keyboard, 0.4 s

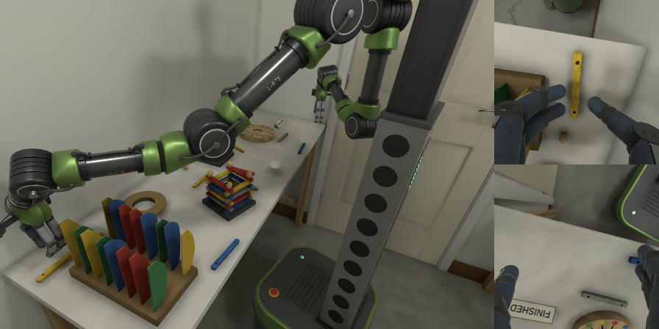R 389 478 1382, 0 100 0, -10 0 -99, 126, tips 0 -75 145, 12 75 147, -12 74 147. L -451 522 479, 1 100 2, -93 1 38, 24, tips 0 21 146, 12 -20 147, -12 -19 147. Base. Camera 1381, 3 50 87, 100 -5 0

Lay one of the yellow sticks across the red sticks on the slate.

R> x1 L> f9 x1
